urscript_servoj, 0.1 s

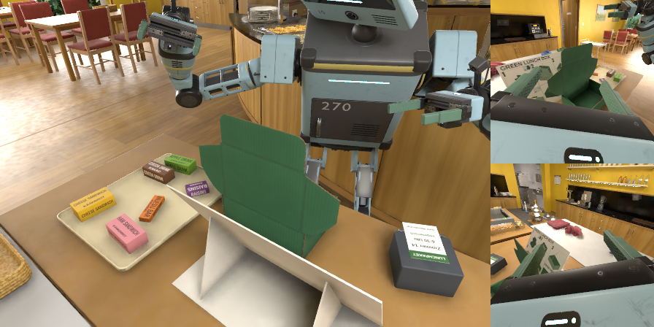R joints 42 69 43 122 -93 62 -11, 459 -441 1263, 94 33 -7, 33 -88 34, 110. L joints 69 43 -20 135 -98 48 -14, 450 87 1128, 39 -92 -7, -90 -37 -23, 110. Torso joints 375. Base. Camera 1143 -91 1419, -81 -22 -54, -24 97 -3
servoj([0.7321, 1.2109, 0.7421, 2.1253, -1.6187, 1.0869, -0.2004]) # right
rq_move(0) # right
servoj([1.2060, 0.7490, -0.3501, 2.3533, -1.7018, 0.8393, -0.2387]) # left
rq_move(0) # left
set_torso([0.375])
set_base([0.000, 0.000, 0.0000])

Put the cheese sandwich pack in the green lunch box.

servoj([0.7325, 1.2075, 0.7490, 2.1243, -1.6160, 1.0923, -0.2036]) # right
servoj([1.2108, 0.7477, -0.3523, 2.3575, -1.7081, 0.8416, -0.2304]) # left
set_base([-0.001, -0.001, -0.0023])
